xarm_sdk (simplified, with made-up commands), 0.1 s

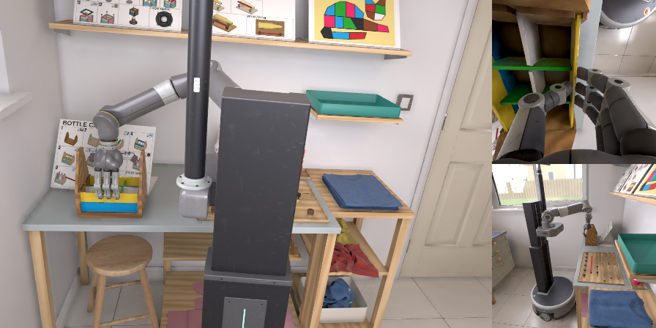R 355 523 103, -10 0 -99, -99 -13 10, 0, tips 0 -13 175, 30 10 178, 0 10 178, -30 9 178. Base. Camera -971 51 814, 92 -2 -38, 1 -100 9
arm.set_servo_cartesian([355.3, 523.1, 103.1, 174.0, 0.6, -82.8])
arm.set_gripper_position(0)
arm.move_thumb(0.0, -13.5, 175.1)
arm.move_index(30.3, 9.7, 177.9)
arm.move_middle(0.0, 9.7, 177.6)
arm.move_ring(-30.3, 9.4, 178.2)
base.move(0.0, 0.0, 0.0)

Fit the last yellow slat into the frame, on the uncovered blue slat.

arm.set_servo_cartesian([355.2, 523.2, 103.0, 174.0, 0.7, -82.9])
arm.move_thumb(0.0, -15.5, 175.1)
arm.move_index(30.3, 10.7, 177.9)
arm.move_middle(0.0, 11.7, 177.6)
arm.move_ring(-30.3, 11.4, 178.1)
